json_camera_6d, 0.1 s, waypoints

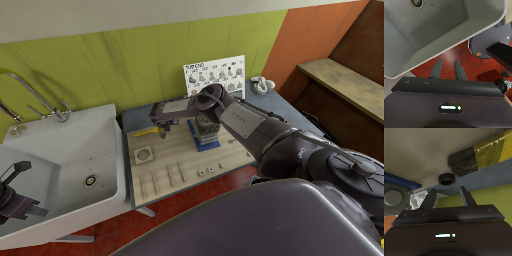R -118 -58 888, 11 -12 99, -99 -13 10, 60. L -492 265 460, -1 65 76, 97 19 -15, 30. Base. Head -28 52. Camera 1500, 0 -61 -79
{"right": {"position": [-0.118, -0.058, 0.888], "rotation": [-0.120, 0.984, 0.129, -0.986, -0.133, 0.095], "gripper": 0.060}, "left": {"position": [-0.492, 0.265, 0.460], "rotation": [0.237, -0.733, 0.637, 0.971, 0.188, -0.146], "gripper": 0.030}, "base": [0.000, 0.000, 0.000], "head": [-0.490, 0.908]}

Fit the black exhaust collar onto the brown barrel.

{"right": {"position": [-0.117, -0.048, 0.902], "rotation": [-0.123, 0.984, 0.128, -0.986, -0.136, 0.098], "gripper": 0.060}, "left": {"position": [-0.492, 0.265, 0.460], "rotation": [0.237, -0.733, 0.638, 0.971, 0.188, -0.145], "gripper": 0.030}, "base": [0.000, 0.000, 0.000], "head": [-0.480, 0.908]}
